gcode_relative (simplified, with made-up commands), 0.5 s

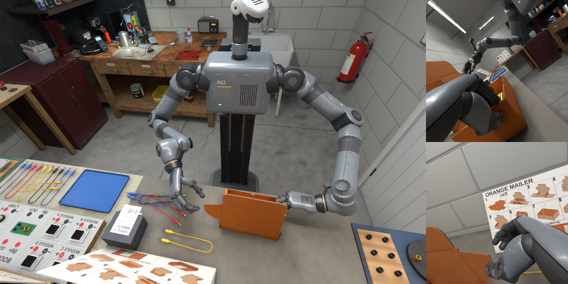R 561 -106 192, 21 79 -57, 97 -26 0, 35, tips 17 22 123, 26 74 124, 6 74 124, -15 73 121. L 474 204 64, -3 -50 -87, 6 86 -50, 4, tips 17 -37 122, 24 -57 125, 6 -58 125, -14 -62 121. Base. Camera 907 23 831, -70 -13 -70, -14 99 -4

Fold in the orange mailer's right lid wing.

T1 G91 G1 X3.9 Y35.5 Z-21.1 A0.0 B0.0 C0.0 S25.9
T1 M100 (thumb) -0.1 2.5 0.2
T1 M100 (index) -0.6 -3.3 0.6
T1 M100 (middle) 0.0 -2.6 0.5
T1 M100 (ring) 0.2 -2.8 0.0
T2 G91 G1 X0.0 Y0.0 Z0.0 A0.0 B0.0 C0.0 S0.0
T2 M100 (thumb) 0.1 -1.1 -1.1
T2 M100 (index) 0.0 -1.4 -0.2
